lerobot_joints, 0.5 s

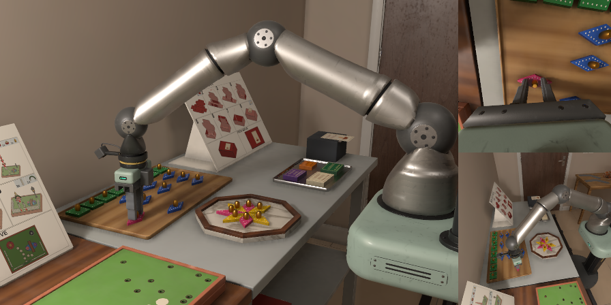R joints -3 60 21 71 -23 53 15, 664 166 28, 0 0 -100, 24 -97 0, 26. Torso joints 508. Camera -93 1085 526, 46 -84 -28, -88 -48 1
{"j1.pos": -3.1, "j2.pos": 59.9, "j3.pos": 21.3, "j4.pos": 70.9, "j5.pos": -23.3, "j6.pos": 53.5, "j7.pos": 14.7, "grip.pos": 23, "t1.pos": 508.3}

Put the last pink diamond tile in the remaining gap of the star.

{"j1.pos": -2.8, "j2.pos": 59.8, "j3.pos": 21.5, "j4.pos": 71.3, "j5.pos": -23.1, "j6.pos": 52.9, "j7.pos": 14.6, "grip.pos": 0, "t1.pos": 508.2}
